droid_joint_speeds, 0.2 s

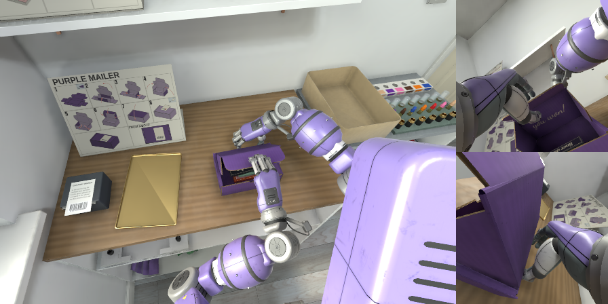R joints 109 15 -59 48 90 -73 -65, 678 -37 862, 17 0 -98, 6 100 1, 64, tips 15 8 125, 21 87 126, 4 86 125, -12 86 122. L joints 65 14 -63 132 -51 -83 55, 511 -15 982, 88 0 -47, -47 0 -88, 36, tips 15 -22 124, 21 -73 126, 4 -72 125, -12 -73 122. Torso joints 320. Base. Camera 198 154 1548, 56 -13 -82, -22 -98 0

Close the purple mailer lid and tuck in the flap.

[-0.01, 0.00, 0.00, -0.01, 0.00, 0.00, -0.01, 0.35, 0.000, 0.000, 0.000, 0.000, 0.000, 0.000, 0.000, 0.000, 0.000, 0.000, 0.000, 0.000, -0.07, 0.03, -0.13, -0.01, -0.16, -0.04, 0.10, 0.62, 0.000, 0.000, 0.000, 0.000, 0.000, 0.000, 0.000, 0.000, 0.000, 0.000, 0.000, 0.000, 0.003, 0.000, 0.000, 0.00]
